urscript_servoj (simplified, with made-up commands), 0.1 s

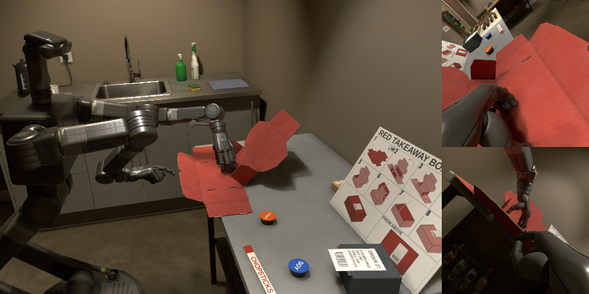R joints 101 -10 -139 125 20 -112 142, 394 7 828, 63 -6 -78, 78 16 61, 0, tips 33 78 94, 29 109 122, 5 40 64, -10 38 59, -22 37 54. L joints 78 10 -54 42 85 -77 -59, 637 52 867, 1 -1 -100, -16 99 -1, 67, tips 15 -6 124, 21 -87 125, 4 -88 125, -12 -89 122, -28 -91 109. Torso joints 239. Base. Camera 475 -1257 1530, 11 91 -40, 99 -14 -3
right: servoj([1.7575, -0.1702, -2.4275, 2.1817, 0.3415, -1.9605, 2.4747])
right: rq_move(255)
right: set_thumb([0.033, 0.078, 0.094])
right: set_index([0.029, 0.109, 0.122])
right: set_middle([0.005, 0.040, 0.064])
right: set_ring([-0.010, 0.038, 0.059])
right: set_little([-0.022, 0.037, 0.054])
left: servoj([1.3661, 0.1778, -0.9397, 0.7304, 1.4914, -1.3449, -1.0211])
left: rq_move(78)
left: set_thumb([0.015, -0.006, 0.124])
left: set_index([0.021, -0.087, 0.125])
left: set_middle([0.004, -0.088, 0.125])
left: set_ring([-0.012, -0.089, 0.122])
left: set_little([-0.028, -0.091, 0.109])
set_torso([0.239])
set_base([0.000, 0.000, 0.0000])

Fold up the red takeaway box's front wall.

right: servoj([1.7718, -0.0821, -2.3721, 2.1472, 0.2691, -1.8701, 2.3524])
right: set_thumb([0.032, 0.078, 0.094])
right: set_middle([0.005, 0.039, 0.064])
right: set_ring([-0.010, 0.037, 0.058])
left: servoj([1.3520, 0.1782, -0.9417, 0.7205, 1.4904, -1.3405, -1.0329])
left: rq_move(80)
left: set_thumb([0.015, -0.007, 0.124])
left: set_index([0.021, -0.086, 0.125])
left: set_middle([0.004, -0.088, 0.126])
set_base([0.000, 0.000, 0.0002])
